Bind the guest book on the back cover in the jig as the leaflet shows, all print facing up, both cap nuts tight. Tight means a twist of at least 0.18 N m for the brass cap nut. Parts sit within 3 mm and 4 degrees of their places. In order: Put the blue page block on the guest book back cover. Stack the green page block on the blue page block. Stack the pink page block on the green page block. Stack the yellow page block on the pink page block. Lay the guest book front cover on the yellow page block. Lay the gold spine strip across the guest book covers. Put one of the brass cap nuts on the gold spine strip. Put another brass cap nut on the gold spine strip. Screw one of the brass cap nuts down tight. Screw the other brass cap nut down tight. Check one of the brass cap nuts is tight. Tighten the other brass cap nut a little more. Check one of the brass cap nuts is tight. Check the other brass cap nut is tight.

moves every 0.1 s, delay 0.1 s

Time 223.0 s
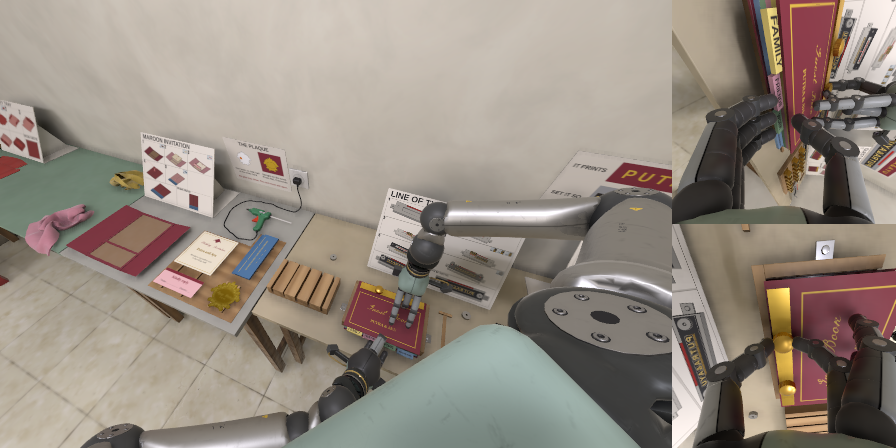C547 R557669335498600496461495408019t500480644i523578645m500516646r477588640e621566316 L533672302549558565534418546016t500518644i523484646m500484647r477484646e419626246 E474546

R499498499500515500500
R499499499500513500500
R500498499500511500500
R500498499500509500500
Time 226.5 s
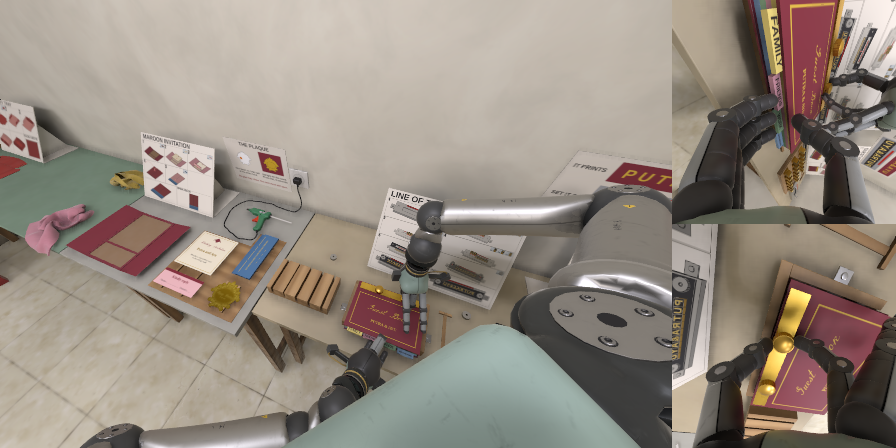C546 R557669335501600495502495400022t500479645i523603629m500518647r477602629e619566318 L533672302549558565534418546016t500518644i523484647m500484647r477484646e420626246 E474546

R499499499501501500500t500526488i500494505m500462478r500494505 Li500506498
Ri500494505m500462478r500494505
R500498499500501500500i500494505r500494505
Ri500493505r500493505
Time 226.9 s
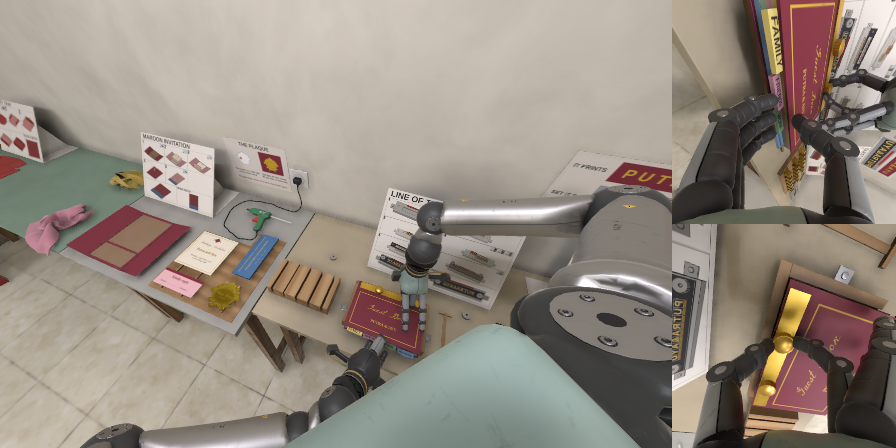C547 R557669335501600495501495400019t500481644i523596635m500517646r477596635e619566318 L533672302549558565534418547016t500518644i523484647m500484647r477484646e419626246 E474546

R499499499500504500500i500494504
R499499499500507500500
R500498499500509500500i500496503r500496502
R500498499501510500500i500496502r500495503
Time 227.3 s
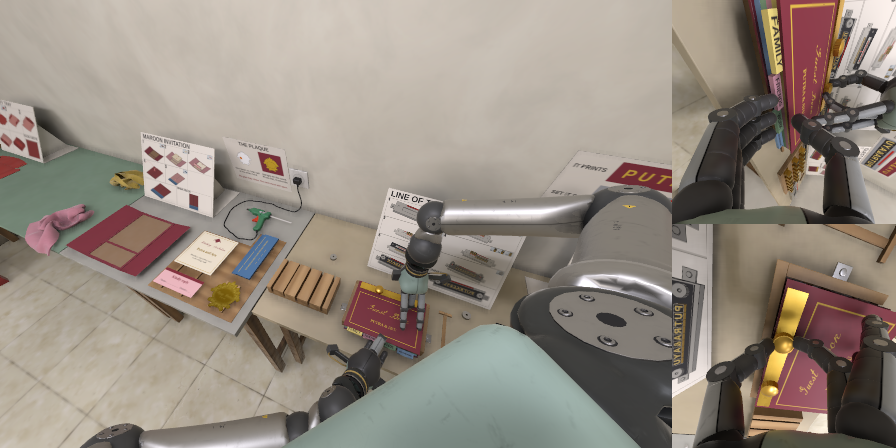C547 R557669335500600495496495400018t500481644i523589640m500517646r477589640e619566318 L533672302549558565534418547016t500518644i523484647m500484647r477484646e419626246 E474546

R499499499501509500500
R499499499500507500500i500499500r500495503 Li500505497
Ri500497501
Ri500496502r500498501
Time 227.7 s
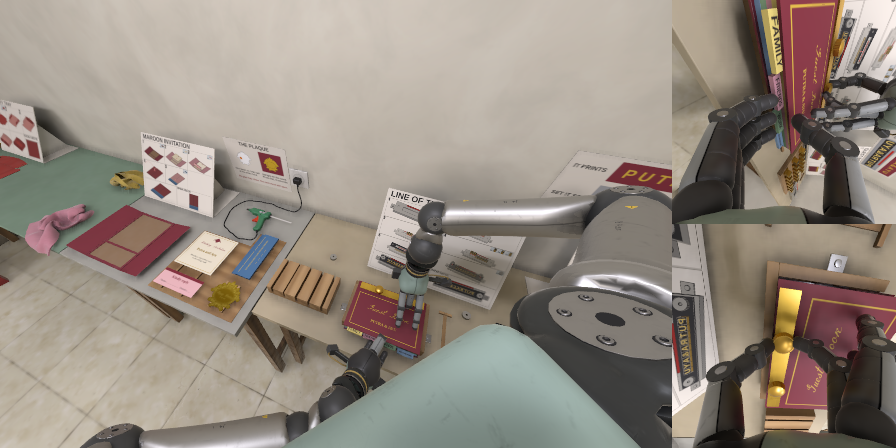C547 R557669335500600495483495402018t500481644i523585642m500517646r477584643e620566318 L533672302549558565534418547016t500518644i523484647m500484647r477484646e419626246 E474546

hold
Ri500495502 Li500506498
hold
Rr500499500
R499498499
